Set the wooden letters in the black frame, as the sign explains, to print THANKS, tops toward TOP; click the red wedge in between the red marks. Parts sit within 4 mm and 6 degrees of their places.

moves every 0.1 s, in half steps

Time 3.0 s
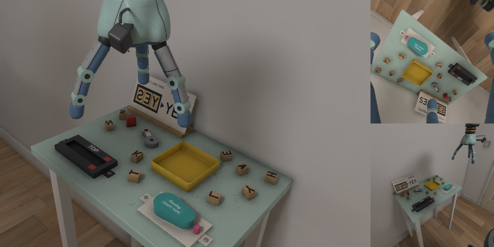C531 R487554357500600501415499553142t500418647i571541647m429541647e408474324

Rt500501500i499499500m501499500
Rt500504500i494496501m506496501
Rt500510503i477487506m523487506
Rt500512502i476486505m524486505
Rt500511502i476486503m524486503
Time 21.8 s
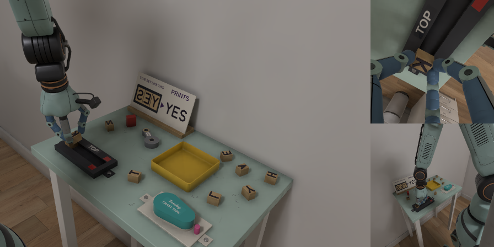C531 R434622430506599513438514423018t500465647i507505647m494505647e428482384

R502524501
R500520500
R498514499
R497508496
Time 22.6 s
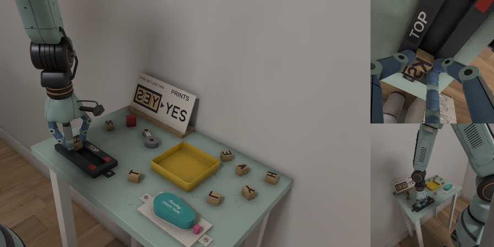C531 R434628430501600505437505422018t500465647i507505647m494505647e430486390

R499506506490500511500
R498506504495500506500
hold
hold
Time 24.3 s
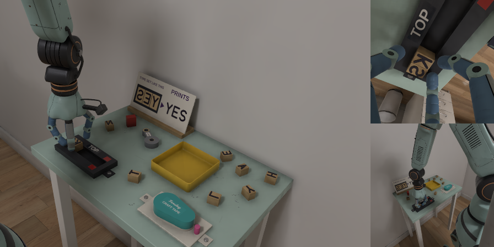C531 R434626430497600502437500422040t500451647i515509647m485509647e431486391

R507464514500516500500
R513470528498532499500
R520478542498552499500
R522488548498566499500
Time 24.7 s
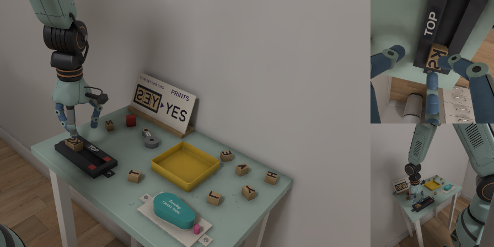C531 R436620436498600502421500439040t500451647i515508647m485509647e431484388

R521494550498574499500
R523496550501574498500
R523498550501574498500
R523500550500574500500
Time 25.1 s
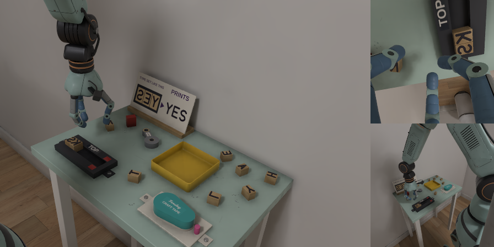C531 R442619448500600502400500497040t500451647i515508647m485509647e432488393

R523502550500574500500
R522502552498576499500
R522502552498576499500
R523504550500574500500
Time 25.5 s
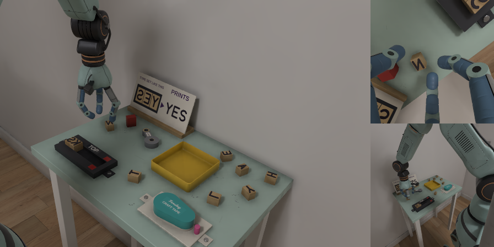C531 R446620458501600500411500545040t500451647i515508647m485509647e434494400

R522508548502574501500
R521510545500572500500
R514514531500560500500
R507516514500542500500
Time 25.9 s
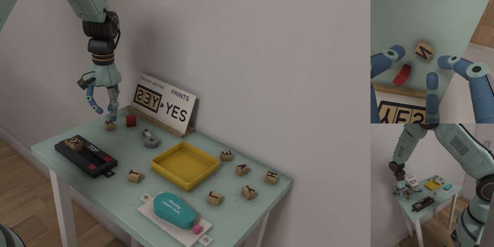C531 R450622468500600499447500585040t500451647i515508647m485509647e436500405

R501508503502522501500
R500502500
hold
hold
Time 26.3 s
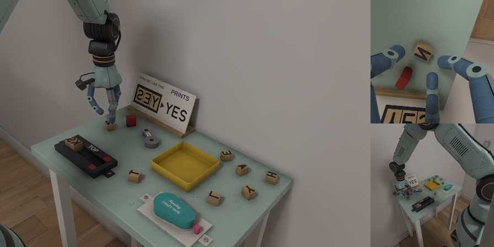C531 R450623468500600500453500588040t500451647i515508647m485509647e437501406

R500516500500500500500
R501532498
R501534498
R500526500
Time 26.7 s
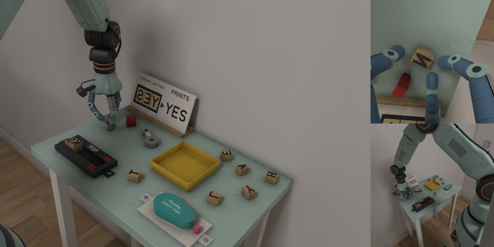C531 R450629467500600500453500588040t500451647i515508647m485509647e437503408

R500516500
hold
hold
hold
Rt500515500i492496500m508495500
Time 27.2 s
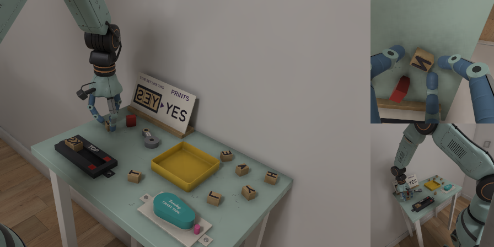C531 R450630468500600500453500588039t500451647i515508647m485509647e438505409

hold
Ri493496500
hold
Rt500505500i497497499m503498499
Rt500507499i496496498m504497498
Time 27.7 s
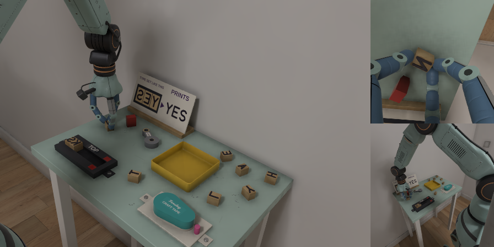C531 R450630468500600500453500588021t500464647i508505647m492505647e438504409

Rt500509498i496496497m505496497
Rt500510497i495495496m505495496
Rt500511497i495494496m505494496
Rt500511497i495493496m505493496
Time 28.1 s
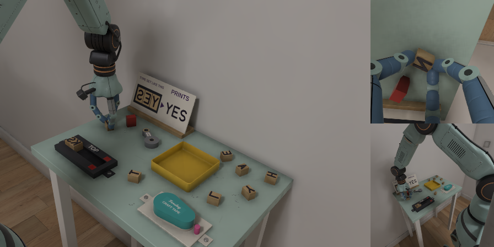C531 R450630468500600500453500588018t500465647i507505647m493505647e438504409

hold
hold
R500482500
R499464497498504499500
R496448480498518499500
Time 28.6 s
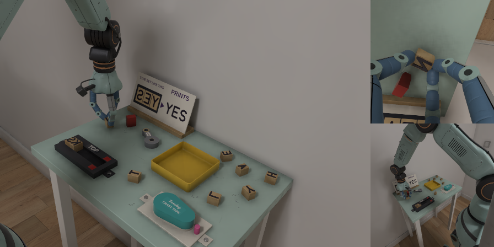C531 R450626467500600500454500589018t500465647i507505647m493505647e437502407

R490442460496534498500
R485452438493554497500
R484474422490570498500
R483490415489578499500
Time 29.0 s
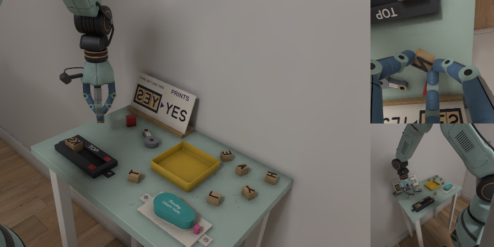C531 R447617455501600495489505599018t500465647i507505647m493505647e435492398

R482498412490580502500
R481506414489580504500
R484514422491576505500
R490522447491562505500
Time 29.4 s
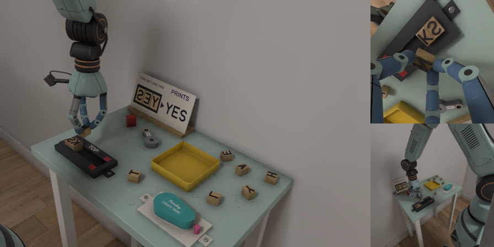C531 R444618436494599490546512588018t500465647i507505647m493505647e435487391

R496524471494544504500
R498516490496524503500
hold
hold
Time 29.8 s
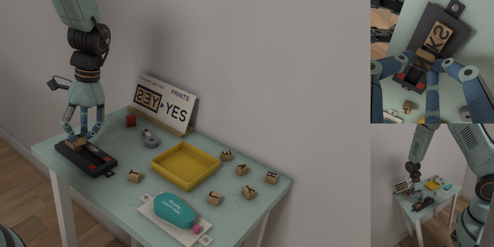C531 R443621433490599489564515576018t500465647i507505647m493505647e436488392

R500500500
R500504500
R501518503499500502500
R503530504
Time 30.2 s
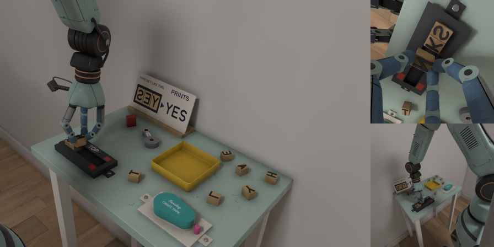C531 R443623433489599488563516576018t500465647i507505647m493505647e437489393

R503526504499498502500
R500516500
R502508501
R503506504503500499500
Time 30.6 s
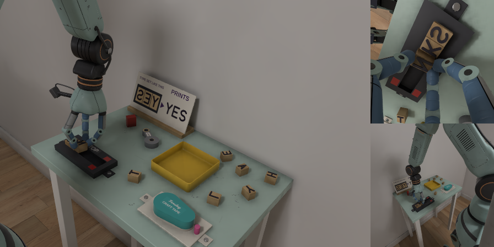C531 R443627433489599488563517576018t500465647i507505647m493505647e438492396

R499506502509500491500
R495506497516500485500
R492506498515500487500
R494506499511500492500
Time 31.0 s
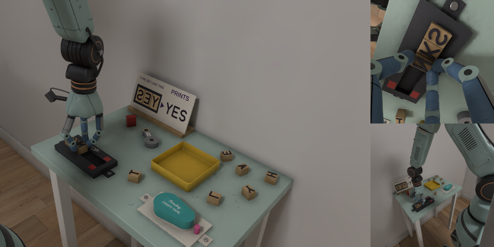C531 R443628433496600496564505577018t500465647i507505647m493504647e436490394

hold
hold
hold
Rt500480499i510506500m490506500
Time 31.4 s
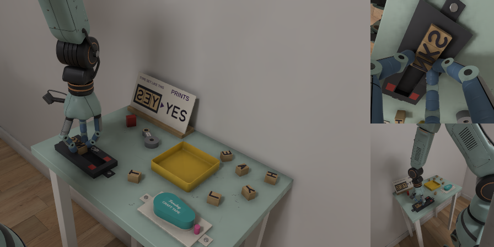C531 R443629433498600499564502577019t500465647i507505646m493504646e435489394

Rt500473498i510506499m490506499
Rt500471497i510506499m490506499
Rt500493499i505503500m495503500
Rt500508501i500500501m500500501
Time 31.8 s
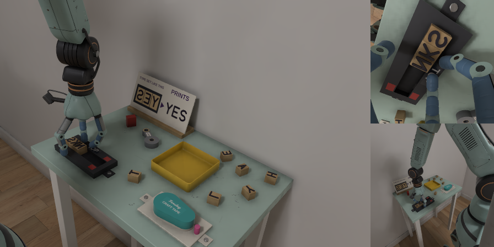C531 R443628433498600499564502577050t500440645i517510645m483510645e435489394

R500502500t500512501
Rt500509501
R500500500i499499500
hold
Rm500499500
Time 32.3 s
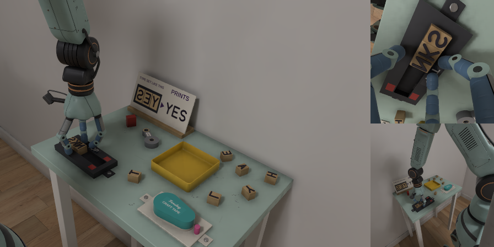C531 R443629433498600499564502577040t500451646i515509646m485509646e435490394

hold
hold
R500480500
R507462499
R545458494500502500500
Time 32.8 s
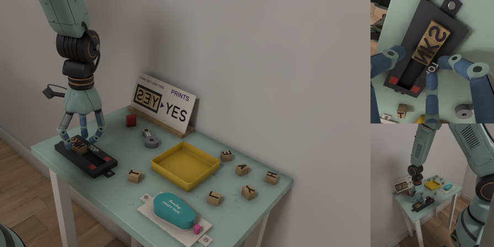C531 R443625433498600499563502577040t500451646i515509646m485508646e435487391

R589464489500506500500
R615478485500508500500
R621492486501510498500
R621498486499510497500
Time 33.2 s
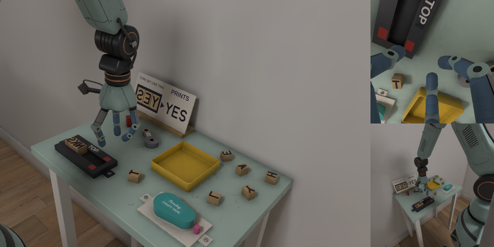C531 R469619431498600500568502573040t500451646i515509646m485508646e443487386

R622500484499510497500
R624502485499510497500
R624502485501512498500
R621500486501512498500
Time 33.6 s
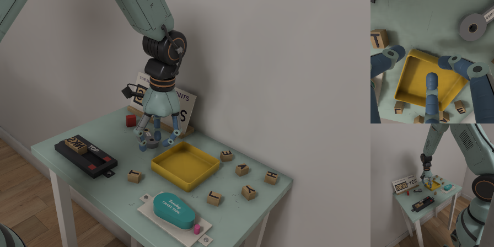C531 R495619428498600500574502567040t500451646i515509646m485508646e455492386

R624500485499510497500
R622502484499510497500
R624502485499510497500
R621500486499510497500
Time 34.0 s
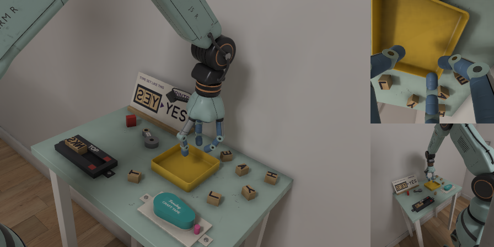C531 R522619425498600499579502561040t500451646i515509646m485508646e468500385

R621500486501510498500
R619504487501512498500
R612510486500512496500
R580516489500508496500
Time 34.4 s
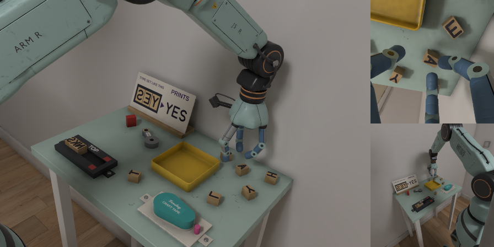C531 R547621423499600500584501555040t500451646i515509646m485508646e481514384

R545520494501504498500
R518514500501502498500
R506506501
hold
hold
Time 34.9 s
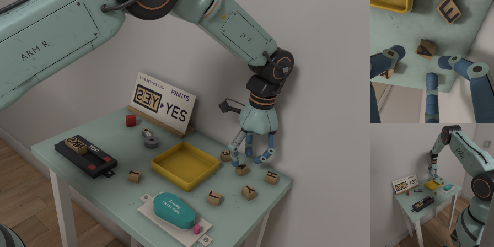C531 R551623422500600500584500554040t500451646i515509646m485508646e485519384

R497508505500502500500
R496516509
R497524507
R500526504
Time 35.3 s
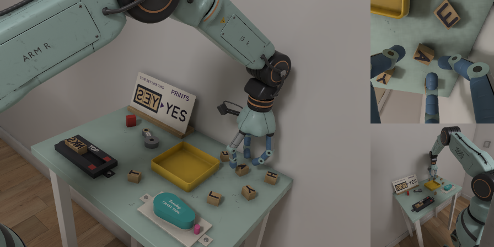C531 R550626424500600500585500553040t500451646i515509646m485508646e486521385

R502522501
R500516500
R500510500
R500504500
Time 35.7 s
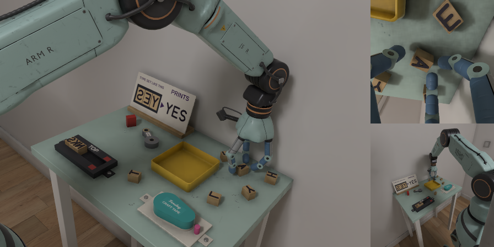C531 R550630424500600500585500553040t500451646i515509646m485508646e487523386

hold
hold
Rt500515500i492495500m508496500
hold
Ri493496500
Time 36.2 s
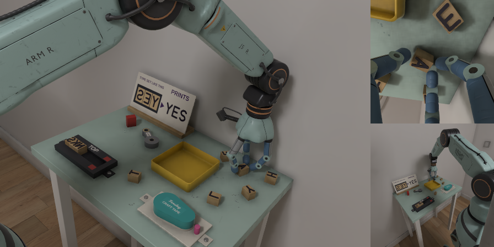C531 R550630424500600500585500553025t500462647i510506647m490506647e487523386

hold
Rt500505500i496497500m503498500
Rt500507499i495496498m504496499
Rt500508499i494495498m505495499
Rt500509498i495494496m505494498
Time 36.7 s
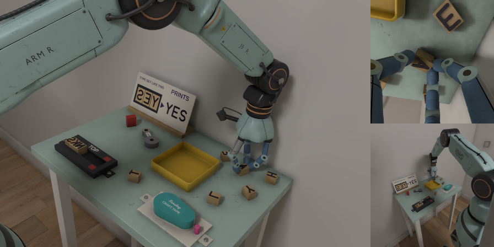C531 R550630424500600500585500553019t500465647i507505648m493505648e487523386

Rt500510497i495493495m505494497
Rt500511496i495492494m505494496
hold
hold
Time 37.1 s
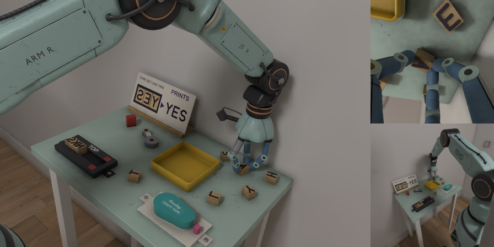C531 R551630424500600500585500553018t500465647i507504646m494504647e487523386

R500480500
R494458499
R464442501500498500500
R431438505499496502500
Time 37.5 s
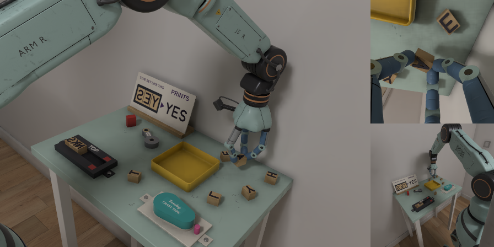C531 R546621424500600500584500554018t500465647i507504646m494504647e483516385

R403454510496492503500
R384478512496490505500
R378494511496488505500
R380500510496488505500
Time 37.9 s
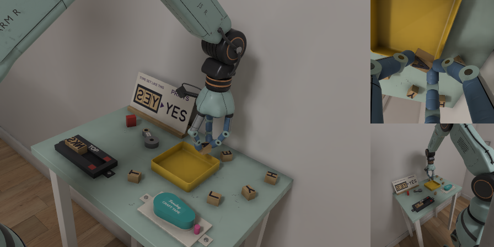C531 R521616426498600497580503560018t500465647i507504646m494504647e470502385

R379500509496490505500
R379500509497490507500
R378500511497488507500
R380500512496488505500
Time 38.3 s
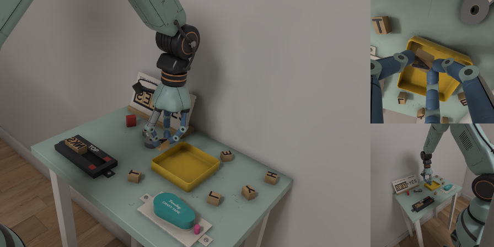C531 R494616427496600494575507566018t500465647i507504646m494504647e457493386

R380500510496490505500
R380500510496490505500
R379500509496490505500
R379502509496490505500
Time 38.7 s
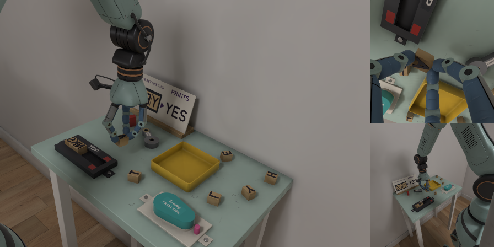C531 R468616429494599490569511571018t500465647i507504646m494504647e446488386

R382506511496490505500
R391512511496490505500
R423520508497490505500
R458526505498494504500
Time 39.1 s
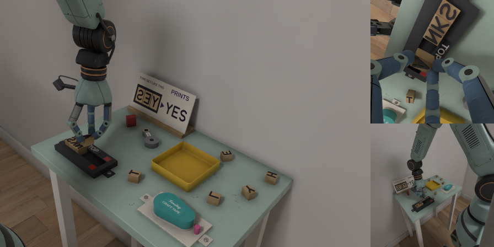C531 R448619430493599487564514576018t500465647i507504646m494504647e437487389

R484518501
R496508500
hold
R502500501
R502502501
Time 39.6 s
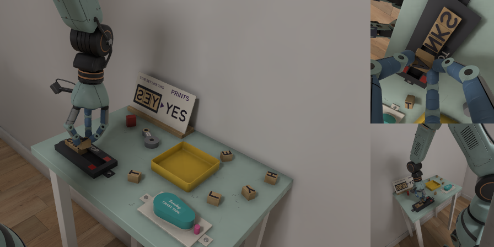C531 R447621430493599487563515576018t500465647i507504646m494504647e437488391

R501514503500498500500
R501528503498498499500
R500526500
R500516500
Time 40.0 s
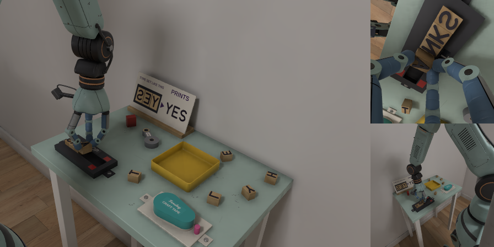C531 R447626430493599486563515576018t500465647i507504646m494504647e438490394

R501510503501500498500
R503506504504500497500
R499504502509500491500
R495506497515500487500
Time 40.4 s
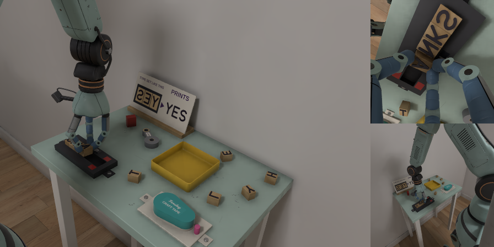C531 R447627431496599489563511577018t500465647i507504646m494504647e438491395

R493508497515500487500t500503500i500500501m499500499
R495506497511500492500t500504500m498500499
R497504501t500505500i499499501m498499498
Rt500507499i499497500
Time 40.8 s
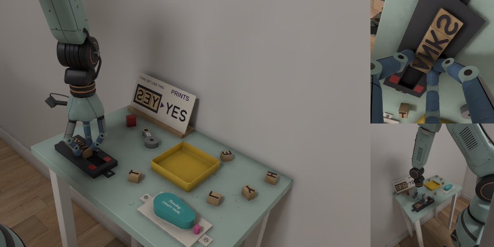C531 R446628430503600497563501577020t500464647i507505648m492505646e436489393

Rt500509498i498496499m500497499
Rt500510497i499495498m501496500
Rt500489500i508504500m493504500
R500500500t500472498i510506500m490506499
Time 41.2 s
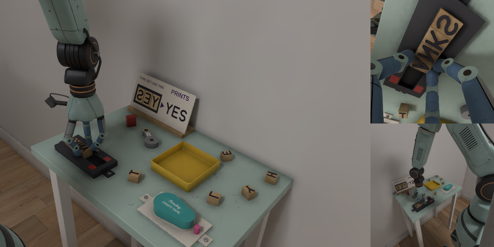C531 R446629430502600497563501577022t500464647i508505647m491505646e436489393

Rt500470498i510506499
Rt500486498i507505500
Rt500505500i501501500m500500501
Rt500512501i499498500m502499501
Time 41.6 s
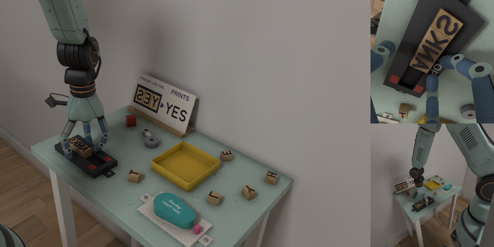C531 R446628430502600497564501577053t500438646i517511647m482511645e436489393

Rt500510501m503498501
Rt500506501i498498500
Rt500503500i499499500
hold
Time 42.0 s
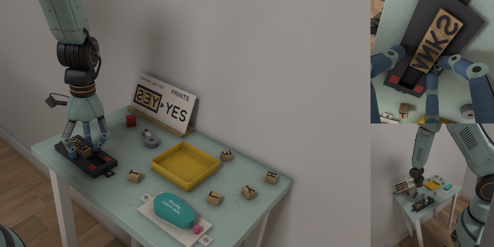C531 R446628430502600497564501577040t500451647i515509647m485509646e436489393

hold
hold
R500480500
R510460498500498500500
R550456492500486500500
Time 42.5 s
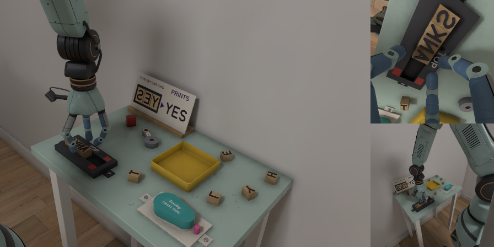C531 R447624430503600497563501578040t500451647i515509647m485509646e435486390

R595466487500474500500
R621480482500460500500
R628492481500446500500
R628498481500440500500
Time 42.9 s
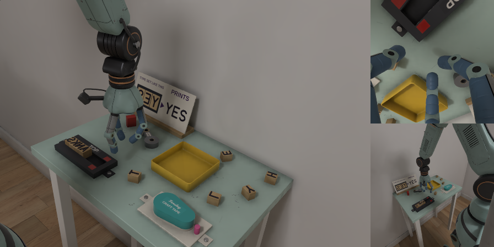C531 R474619427502600499533501594040t500451647i515509647m485509646e444486385

R628500481500440500500
R631502480500440500500
R634502479500438500500
R631502480500438500500
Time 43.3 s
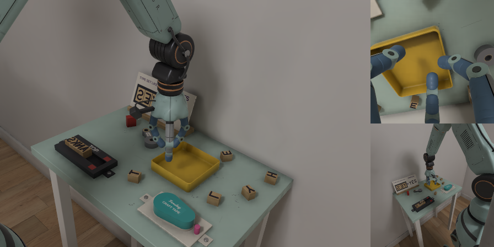C531 R498619424501600500494500600040t500451647i515509647m485509646e457491384

R631500480498440499500
R628500481498440499500
R630502482500438500500
R630502482500440500500
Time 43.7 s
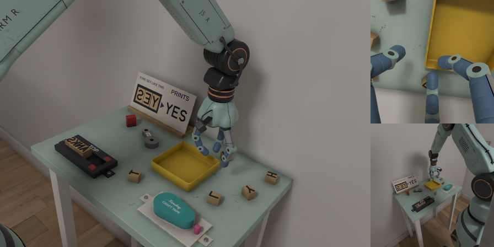C531 R530619420500600501446500584040t500451647i515509647m485509646e471501383

R628502481498440499500
R626504482498440499500
R619508481500442500500
R586516487500452500500
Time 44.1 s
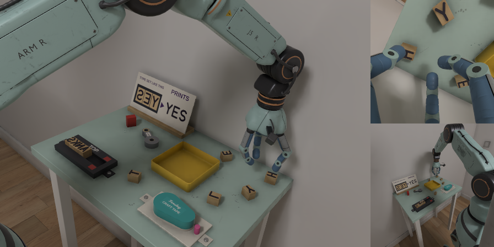C531 R556620416499600500416499554040t500451647i515509647m485509646e486517381

R550522492499464497500
R521516499499482497500
hold
hold
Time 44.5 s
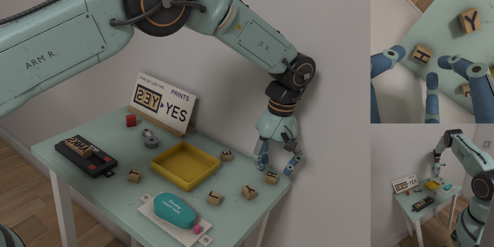C531 R560623415500600500410500543040t500451647i515509647m485509646e490524381

hold
hold
R502508505
R505516509
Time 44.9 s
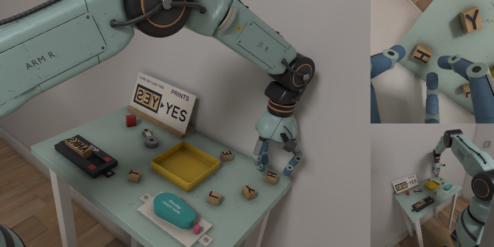C531 R561624416500600500410500543040t500451647i515509647m485509646e490524381

R503524508
R503526504
R500522500
R500518500
